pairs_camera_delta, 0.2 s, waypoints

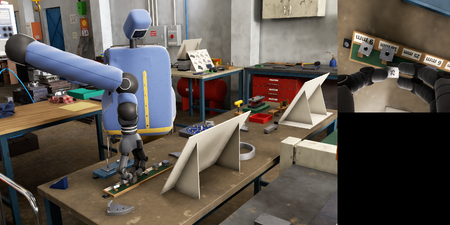R -140 247 1273, 4 97 25, 48 -24 85, 17, tips 0 -22 159, 15 17 161, -15 17 161. Base. Camera 1460, -4 -97 -25

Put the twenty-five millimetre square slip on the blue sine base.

position x=+14 y=-4 z=-16 rotation rx=+0.3 ry=+4.8 rz=+1.2 grip=-15 thumb thumb_x=+0 thumb_y=+7 thumb_z=-4 index index_x=+0 index_y=-6 index_z=-3 middle middle_x=+0 middle_y=-6 middle_z=-3
